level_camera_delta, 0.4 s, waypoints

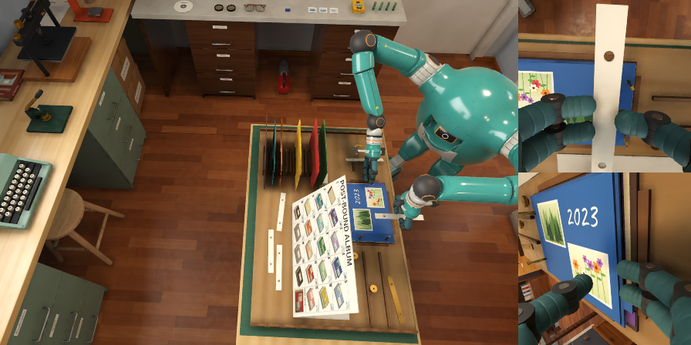R 456 1152 594, -3 65 -76, 6 76 65, 21, tips 0 -19 145, 12 18 147, -12 20 146. L 493 1047 392, 6 100 0, -5 0 -100, 14, tips 0 16 130, 12 -14 131, -12 -15 131. Base. Camera 2002, 0 88 48, 100 0 0

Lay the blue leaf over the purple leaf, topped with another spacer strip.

R504455557480500501499t500500500i500500500m500498501 L500500500500500500486t500495497i500504498m500502499
